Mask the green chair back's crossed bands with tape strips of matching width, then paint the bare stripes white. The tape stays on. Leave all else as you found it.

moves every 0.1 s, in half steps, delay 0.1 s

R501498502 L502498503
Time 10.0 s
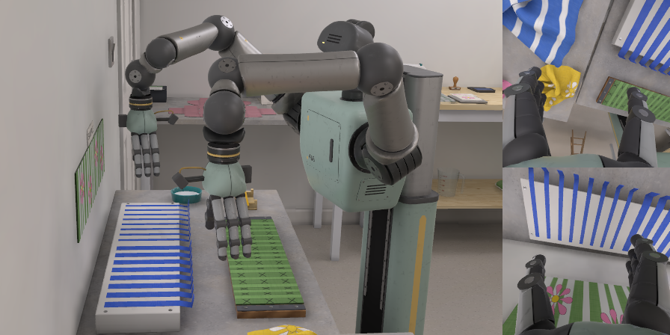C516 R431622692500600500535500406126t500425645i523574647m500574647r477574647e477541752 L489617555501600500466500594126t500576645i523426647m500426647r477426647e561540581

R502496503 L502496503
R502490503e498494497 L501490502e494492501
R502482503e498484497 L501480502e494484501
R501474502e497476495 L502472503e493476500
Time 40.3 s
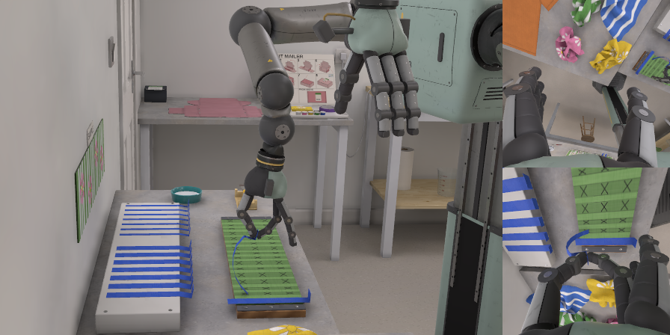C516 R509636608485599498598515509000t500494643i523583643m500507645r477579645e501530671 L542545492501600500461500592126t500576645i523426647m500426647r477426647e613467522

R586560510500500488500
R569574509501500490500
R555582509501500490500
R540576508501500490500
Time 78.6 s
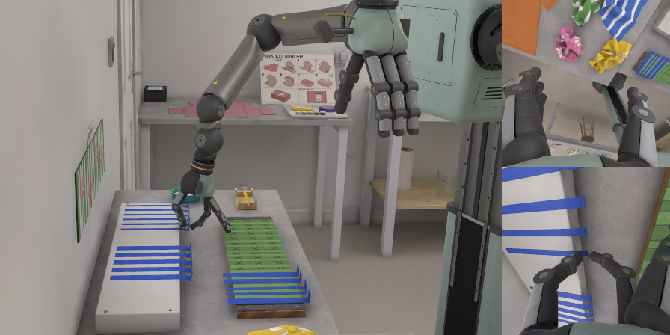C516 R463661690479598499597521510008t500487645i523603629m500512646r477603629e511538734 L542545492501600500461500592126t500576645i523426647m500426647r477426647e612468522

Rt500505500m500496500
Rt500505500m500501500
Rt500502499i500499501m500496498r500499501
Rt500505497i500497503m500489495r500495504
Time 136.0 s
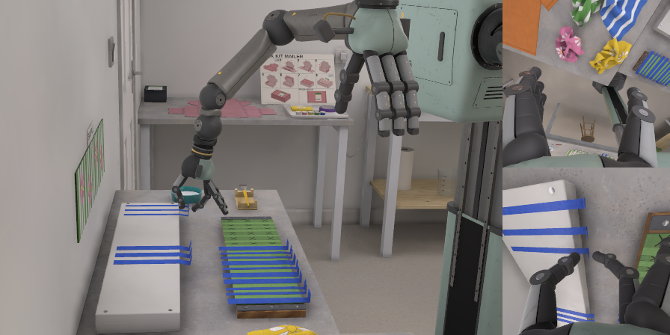C516 R460659718478598499597522509018t500482645i523603629m500517646r477602630e521536749 L542545493501600500461500592126t500576645i523426647m500426647r477426647e612467521

R502504499t500505500m500496500
Rt500505500m500496500
Rt500505500m500496500
R503496501t500505500m500496500
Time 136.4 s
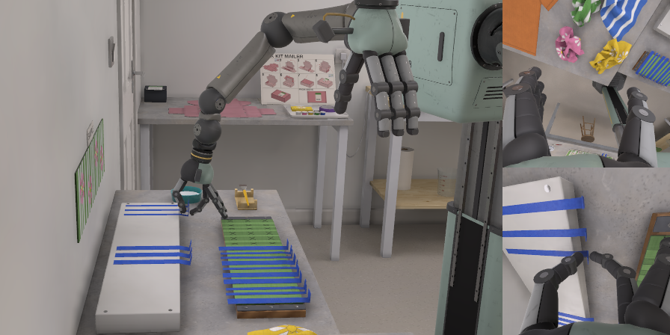C516 R460661718478598499597522509008t500487645i523603629m500513646r477602630e520537748 L542545492501600500461500592126t500576645i523426647m500426647r477426647e612467521

Rt500505500m500496500
Rt500504500m500496500
Rt500501500m500500501
Rt500504498i500498502m500493497
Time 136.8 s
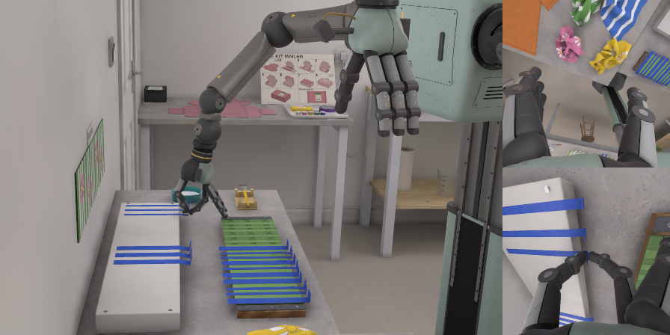C516 R460661718478598499597522509000t500492645i523603629m500509647r477602630e521537748 L542545492501600500460500592126t500576645i523426647m500426647r477426647e612467521

R500496500t500508496i500494505m500486493r500496503
R492482498t500511494m500481490r500493506
R480464498i500494505
R465448496498500501500t500510495i500494505m500481491r500494505
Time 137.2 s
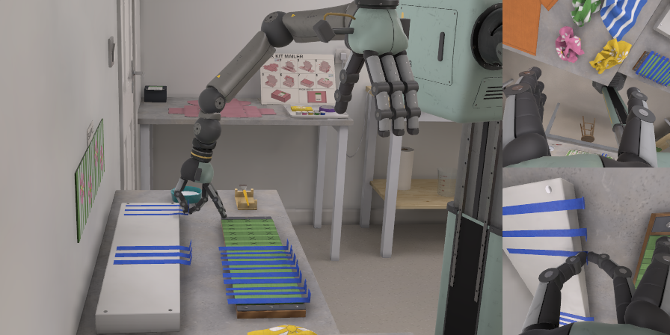C516 R460660718479598499597521509000t500494644i523598633m500508646r477599632e521536749 L542545492501600500461500592126t500576645i523426647m500426647r477426647e612467521

R457438496i500493505m500482491r500493505
R445430494i500493505r500494504
R437424494i500493504r500496503
R445424494i500493504r500495503
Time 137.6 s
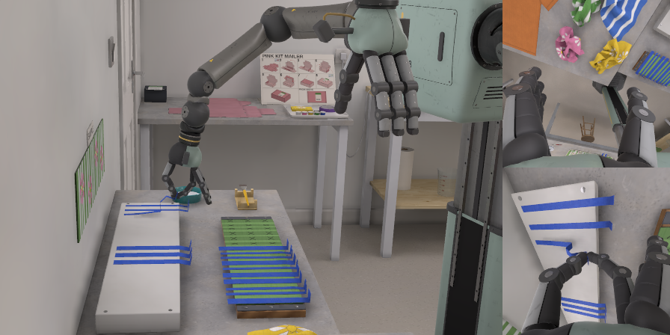C516 R450648717478598498597522509000t500494644i523591638m500507646r477591639e519532747 L542545492501600500460500592126t500576645i523426647m500426647r477426647e612467521

R457426496
R477428498i500494503r500498501
R497432499i500495503r500498501
R510434501i500495502r500497501
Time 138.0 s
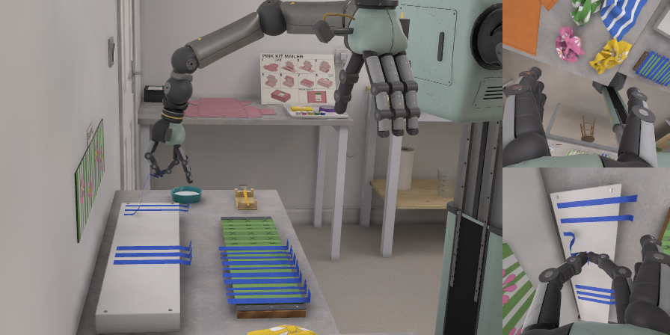C516 R440632716479598498597521509000t500494644i523584642m500507646r477586641e517527745 L542545492501600500461500592126t500576645i523426647m500426647r477426647e612467521

R517436501
R533450496r500496502
R551472487i500499501r500495502
R562488467e518492517 Le491504501
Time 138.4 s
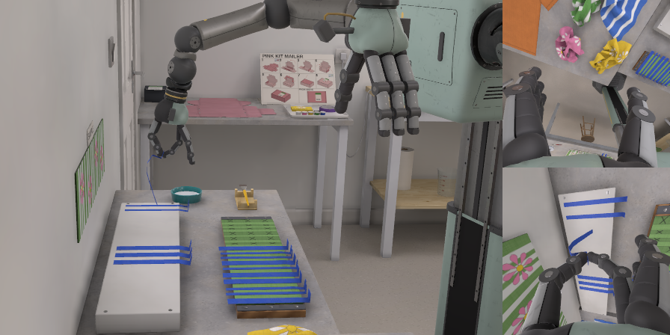C516 R444619716478598498597522509000t500494644i523579645m500507646r477583643e521524750 L542545493501600500460500592126t500576645i523426647m500426647r477426647e613467521

R565494448501500497500
R567498437
R565500434501498497500
R564498437
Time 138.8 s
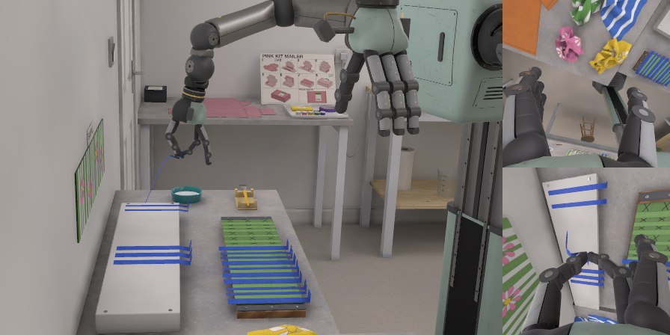C516 R457617706479598499597521509000t500494644i523578645m500507646r477578645e524523753 L542545493501600500460500592126t500576645i523426647m500426647r477426647e612468521

R566498436500500496500
R565500439
R566500436e477494474
R567504437501500497500e476490472
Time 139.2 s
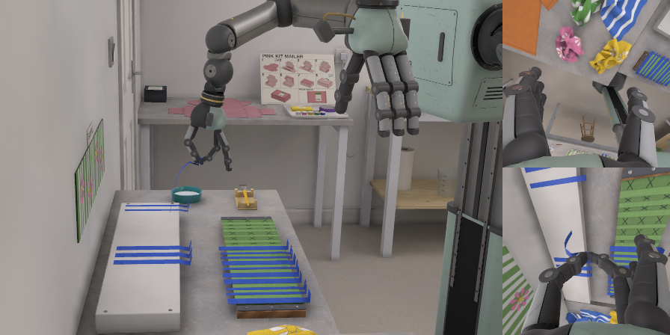C516 R471618692481598499598519509000t500494644i523578645m500507646r477578645e522523751 L542545492501600500460500592126t500576645i523426647m500426647r477426647e612468521

R564516447 Le492500502
R558546464e479516478
R554574485499500498500e487532487
R571576501498500497500
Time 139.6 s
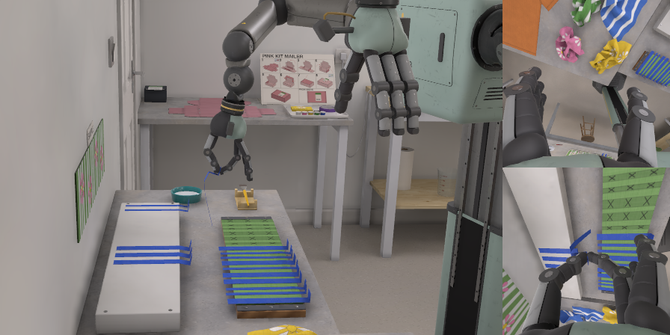C516 R484622681482598499598518510000t500494644i523578646m500507646r477578645e518522746 L542545492501600500461500592126t500576645i523426647m500426647r477426647e612467522

R584552507498498497500
R598540510500498496500
R603538512500500493500
R597546508501500490500
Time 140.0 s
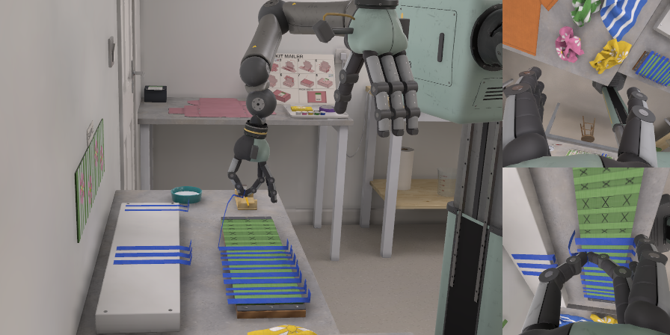C516 R501636682484599499598516510000t500494644i523578646m500507646r477578645e519529747 L542545493501600500461500592126t500576645i523426647m500426647r477426647e612468522

R585560509500500488500
R571574508500500488500e491530485
R556580508501500490500e489538479
R541576505502500492500e496550482
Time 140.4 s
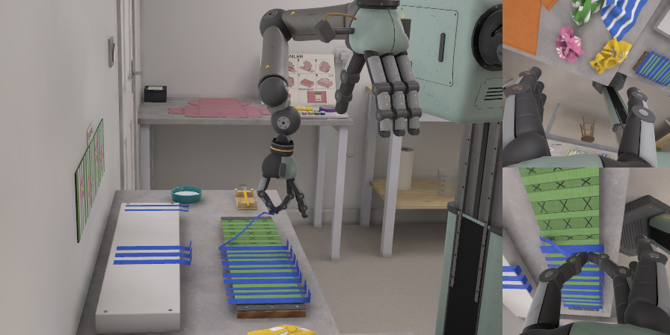C516 R520649684492600500599508510000t500494644i523578646m500507646r477578645e519535746 L542545492501600500460500592126t500576645i523426647m500426647r477426647e612468522

R528566504500500493500
R520554502500500493500
R507536500499500494500
R503518501
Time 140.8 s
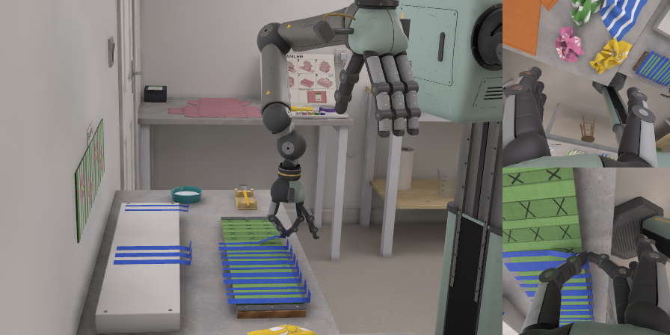C516 R527664685498600501599502510000t500494644i523578646m500507646r477578645e518545743 L542545492501600500461500592126t500576645i523426647m500426647r477426647e612468522

R501504502
hold
hold
hold
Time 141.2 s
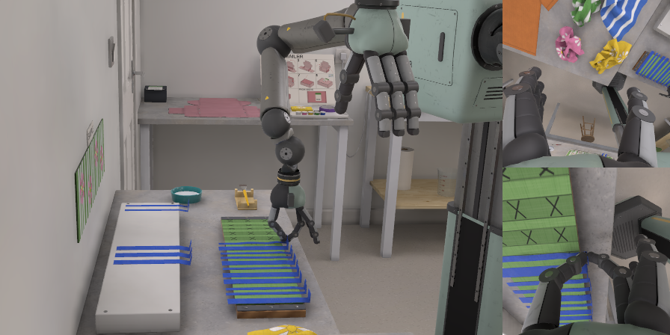C516 R527667685500600500599500510000t500494644i523578646m500507646r477578645e518546742 L542545492501600500461500592126t500576645i523426647m500426647r477426647e612468522

hold
hold
hold
hold
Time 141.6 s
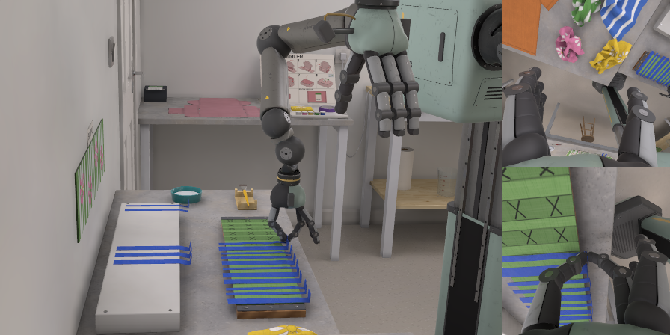C516 R527667685500600500599500510000t500494644i523578646m500507646r477578645e518546742 L542545492501600500460500592126t500576645i523426647m500426647r477426647e612468522

hold
R500500500
hold
hold
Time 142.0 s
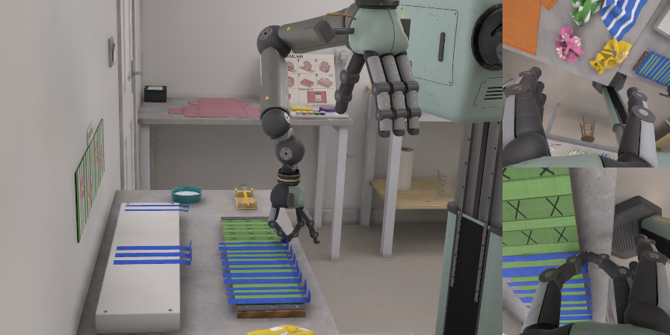C516 R527667685500600500599500510000t500494644i523578646m500507646r477578645e518546742 L542545492501600500461500592126t500576645i523426647m500426647r477426647e612468522

hold
R501500502t500507497m500486493
R501502502t500502499m500495498
Rt500499500m500501500
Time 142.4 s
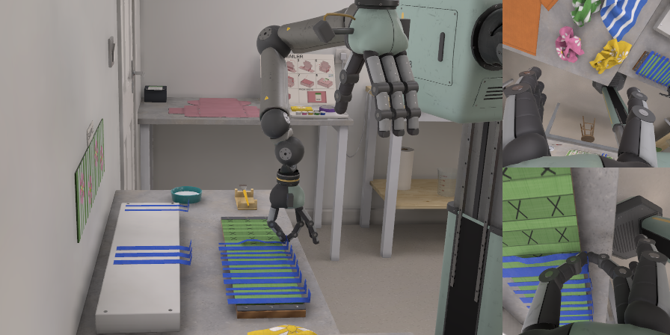C516 R527667685500600500599500510000t500494644i523578646m500508646r477578645e518546742 L542545492501600500461500592126t500576645i523426647m500426647r477426647e612468522

hold
Rt500499500
R500502500m500500499
R498504501t500497500m500502500
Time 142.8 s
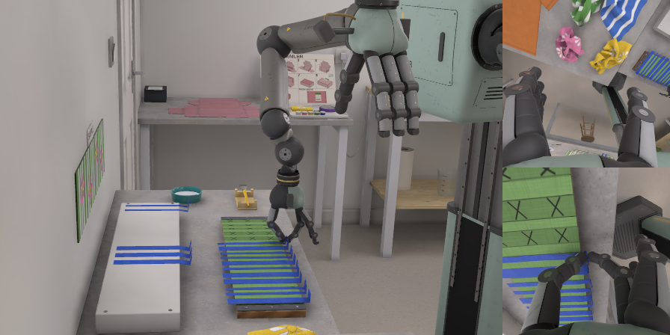C516 R527667685500600500599500510000t500493644i523578646m500510646r477578645e518546742 L542545492501600500461500592126t500576645i523426647m500426647r477426647e612468522

R498506501t500490500i500508496m500507500r500508496
Rt500485501i500514492m500510500r500516491
R501500502502500499500t500483502i500514492m500507500r500516490
R499482503501500494500t500483503i500512492m500502500r500515490
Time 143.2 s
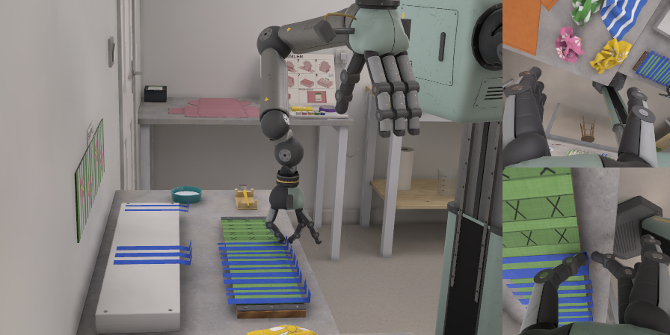C516 R527668685500600500599500510011t500489642i523587641m500517646r477589639e518546742 L543545492501600500460500592126t500576645i523426647m500426647r477426647e612468522

R497464502502500487500t500486502i500510493
R483460499502500480500t500498501i500505496r500507495
R470468497502500473500t500504500i500504497
R463492497504500472500t500506500i500505496
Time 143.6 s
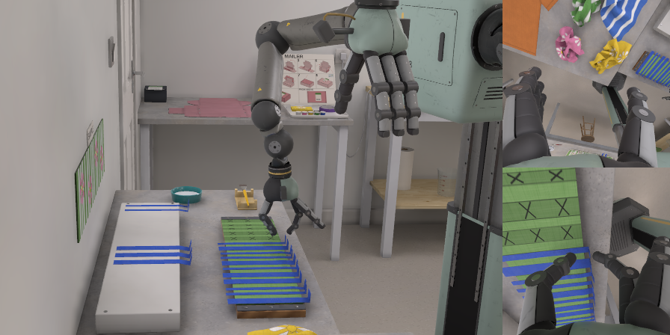C516 R524661685512599501599488510024t500476645i523598633m500518646r477602630e517543742 L542545492501600500461500592126t500576645i523426647m500426647r477426647e612468522

R460516496504500476500r500501499
R461530494501500486500
R459534495
R441522496r500502498e480510460
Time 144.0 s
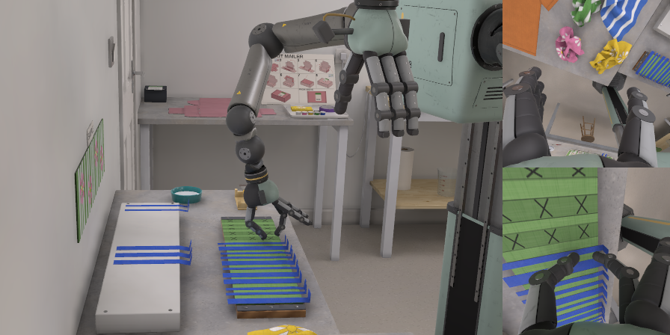C516 R516665684526596503596474509019t500481645i523602630m500517646r477601631e512544735 L542545492501600500461500592126t500576645i523426647m500426647r477426647e612468522

R423506493501500502500e474496455
R408502491t500496502e476502449
R408496491t500495502e482502455
R415478491499500510500t500494503e486486473
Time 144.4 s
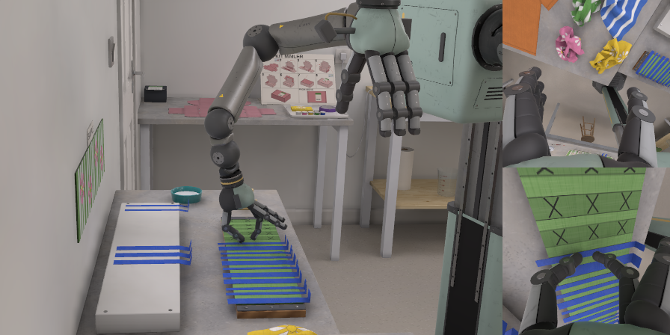C516 R499666682526597503596474509015t500485643i523602629m500517646r477601631e508544726 L543545492500600500460500592126t500576645i523426647m500426647r477426647e612468522

R424456483498500520500t500494502
R441452457498500527500t500498501
R461464425499500529500t500501500
R468474402499500529500
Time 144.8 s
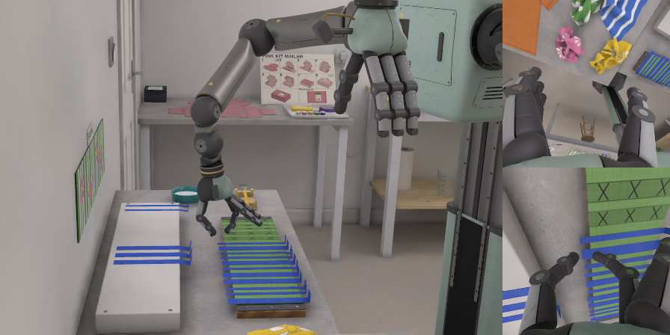C516 R483659675512599502599488510020t500480646i523602629m500517646r477601631e506540723 L542545493501600500461500592126t500576645i523426647m500426647r477426647e613468521

R470480394498500527500t500501499
R473484395497500525500
R473486399497500525500
R473490406497500525500e486504424
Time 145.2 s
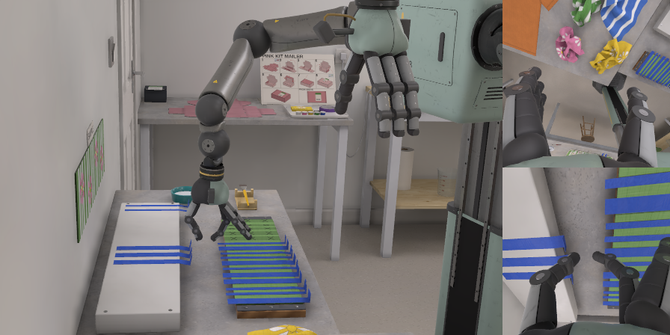C516 R476655652492600500599508510019t500481645i523602629m500517646r477601631e502540712 L542545492501600500460500592126t500576645i523426647m500426647r477426647e612468522

R473500418496500524500
R475514445498500515500
R481526477
R488520496
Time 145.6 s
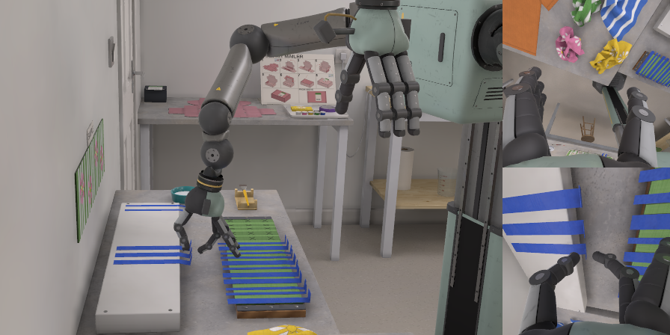C516 R470657636478598499597522510019t500481645i523602629m500517646r477601631e500542698 L543545492501600500461500592126t500576645i523426647m500426647r477426647e613468522

hold
R501500502498500501500
R503498501
hold
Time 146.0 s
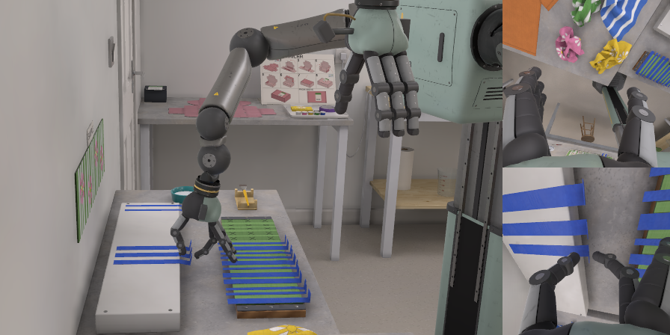C516 R468659636478598498597522509019t500481645i523602629m500517646r477601631e500544696 L542545492501600500461500592126t500576645i523426647m500426647r477426647e613468522

hold
hold
hold
R499508503t500501500r500502498
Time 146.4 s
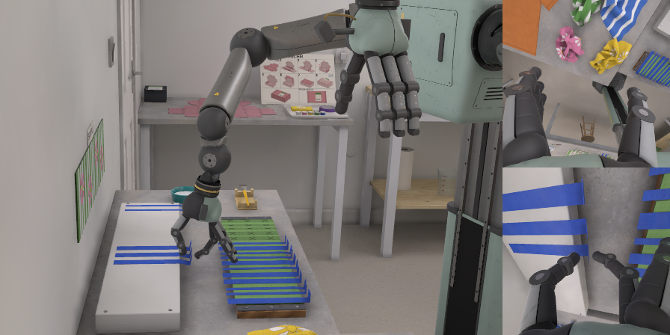C516 R469659636478598498597522509019t500481645i523602629m500517646r477601631e500544696 L542545492501600500460500592126t500576645i523426647m500426647r477426647e613468522

R498516504t500504500m500496500
R499512503
R501504502t500504500r500502498
Rt500504500m500496500
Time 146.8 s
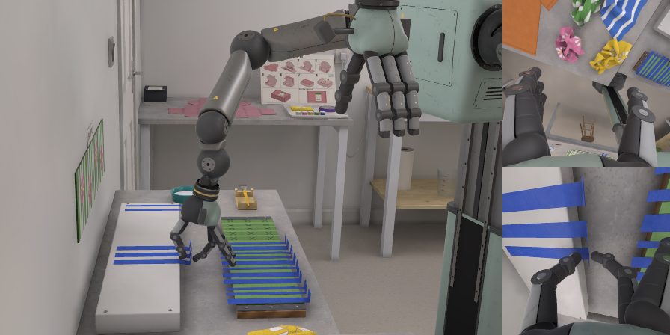C516 R468661636478598498597522509013t500484645i523602629m500514646r477600631e501546695 L542545492501600500461500592126t500576645i523426647m500426647r477426647e613468522

Rt500504500m500496500
Rt500504500m500496500
Rt500504500m500496500
Rt500504500m500496500
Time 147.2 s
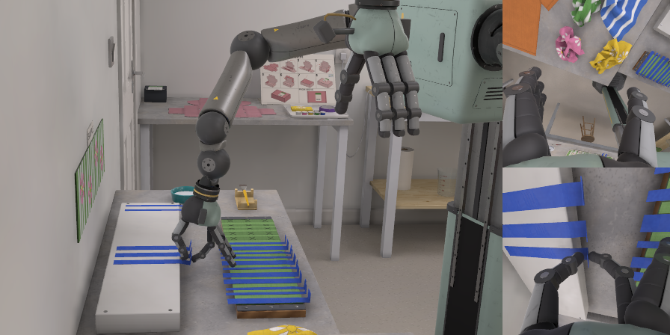C516 R468661636478598498597522509005t500488645i523602629m500511646r477600632e501546695 L542545492501600500461500592126t500576645i523426647m500426647r477426647e613468522

Rt500504500m500501500
Rt500504500
R499496503t500501500m500496499
R491482501t500504498i500498502m500489496r500501499
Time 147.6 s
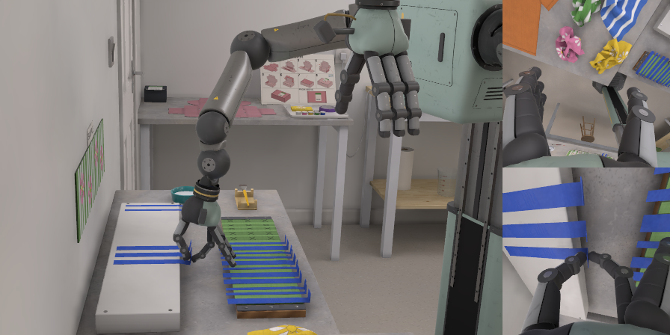C516 R468661636478598498597522509001t500492645i523602629m500511646r477600632e501546695 L542545492501600500460500592126t500576645i523426647m500426647r477426647e613468522

R480466498t500508496i500495505m500483493r500497502
R466450498500500500500t500510495i500494505m500480491r500494505
R450436495i500493505r500494505
R436430495i500494505m500481491r500496503
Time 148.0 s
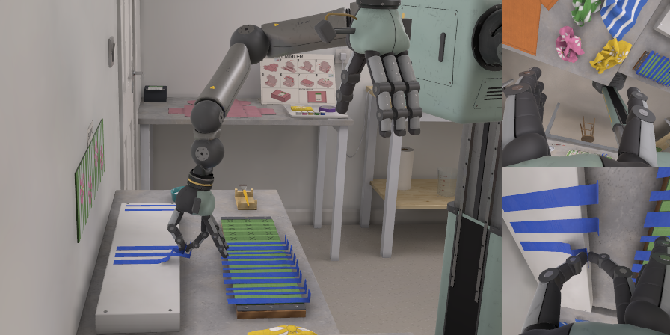C516 R463653636478598498597522509000t500494644i523597634m500507646r477594636e500542696 L543545492500600500460500592126t500576645i523426647m500426647r477426647e613468522

R433426494i500493505r500496503
R443424495t500509495i500493504
R458424497i500494504
R481430500i500494504
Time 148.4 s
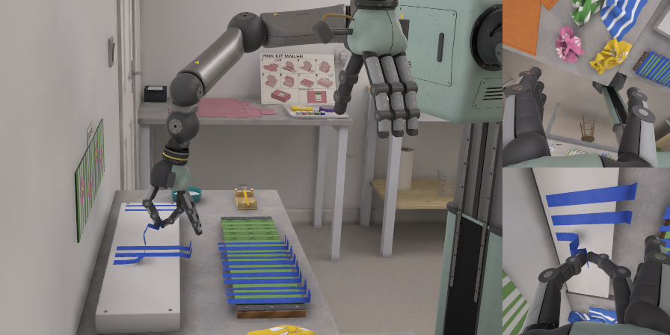C516 R450638634478598498597522509000t500494644i523588640m500507646r477590639e499534693 L542545492501600500461500592126t500576645i523426647m500426647r477426647e613468522

R498430501i500493504r500499501e497458499
R509432504i500497502
R516438507
R532454513i500499500
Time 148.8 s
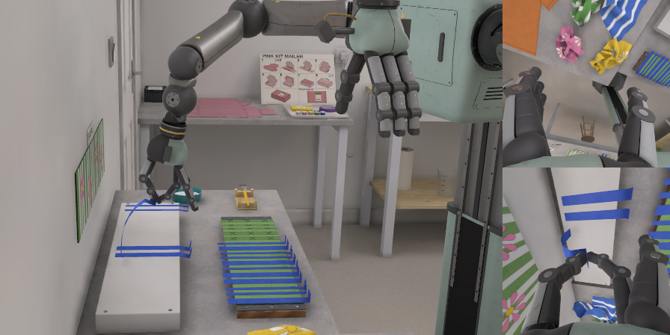C516 R449623634478598498597522509000t500494643i523584643m500507646r477589640e498525695 L542545492501600500460500592126t500576645i523426647m500426647r477426647e613468521

R546470528t500509496i500500499
R553488556501500497500i500499500
R549496580i500497501
R549500594501500497500i500495502
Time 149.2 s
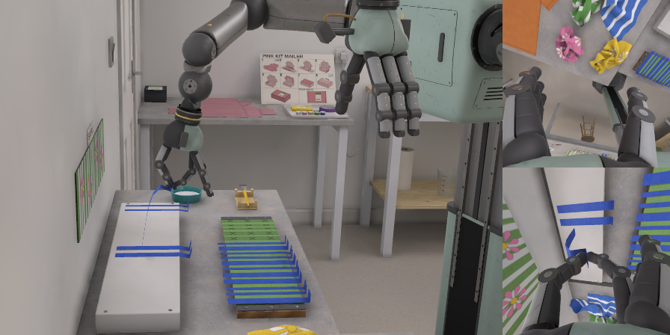C516 R458618642479598498597521509000t500494644i523583643m500507646r477589640e500521705 L542545492501600500461500592126t500576645i523426647m500426647r477426647e613468522

R549500594501500497500
R548500593
R549500594501500497500
R549498592e543498581
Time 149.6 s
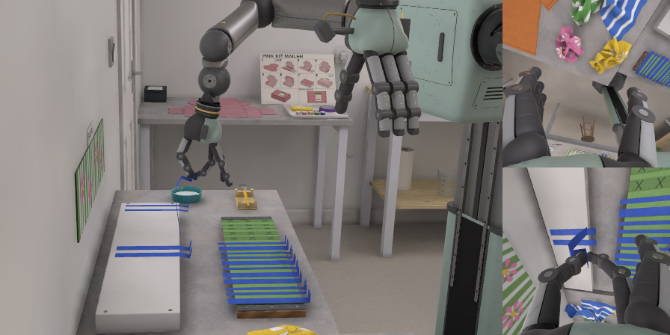C516 R469618663480598499597520509000t500494644i523578645m500507646r477589640e506522726 L542545492501600500461500592126t500576645i523426647m500426647r477426647e613468522

R550500593501500497500
R548504590501500497500
R550516584501500497500
R548546559501500497500
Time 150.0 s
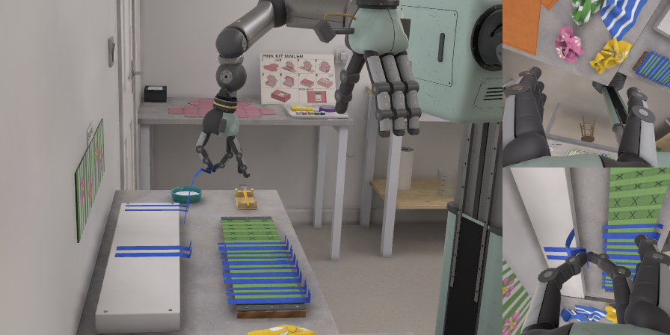C516 R479619683482598499598518510000t500494644i523578645m500507646r477589640e517523745 L542545492501600500460500592126t500576645i523426647m500426647r477426647e612468522

R550574532
R564572517501500497500
R583556510
R600542509500500496500e517512516
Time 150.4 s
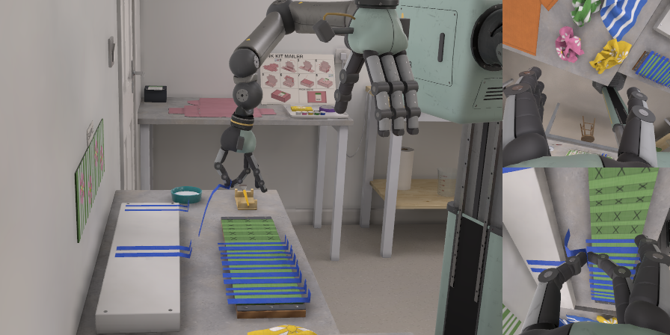C516 R492633690484599499598516510000t500494644i523578645m500507646r477589640e524528753 L542545492501600500460500592126t500576645i523426647m500426647r477426647e612468522

R602536510500500493500e511508510
R598544510501500490500
R588560509500500488500
R574574506500500488500
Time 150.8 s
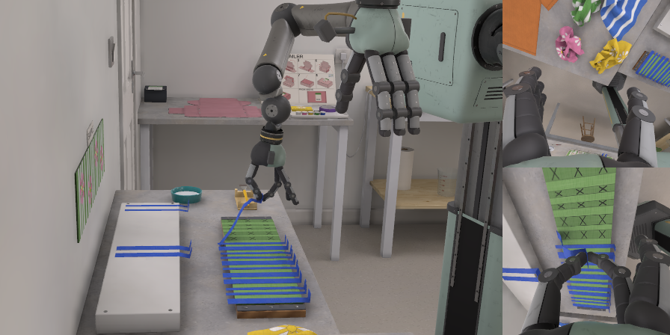C516 R513643692489599500599511510000t500494644i523578645m500507646r477589640e527531756 L543545492500600500461500592126t500576645i523426647m500426647r477426647e612468522

R558582507501500490500
R543578504501500490500e486540481
R528566504500500493500
R517552501499500494500
